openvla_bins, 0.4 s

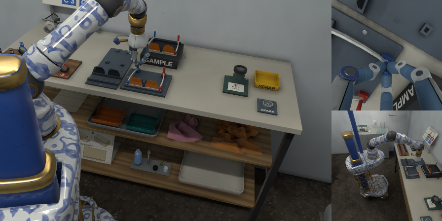R -125 -213 1414, -6 77 64, 22 -62 76, 4, tips 0 -10 145, 7 4 146, -9 5 145. Base. Camera 798, 7 -77 -63

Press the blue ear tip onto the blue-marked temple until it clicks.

128 121 123 128 128 128 0 128 128 128 128 128 128 128 128 128 128 128 128
